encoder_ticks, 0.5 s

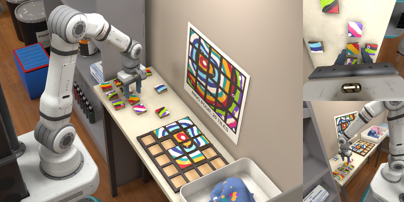R joints -21 13 124 -1 42 104, 441 143 851, 0 -1 -100, -99 -13 0, 47. Torso joints 372. Camera -172 -1079 2057, 37 64 -68, 87 -50 0
1811,2200,3462,2037,2531,3231,47,372

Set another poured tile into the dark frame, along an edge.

1808,2211,3461,2047,2520,3225,47,372
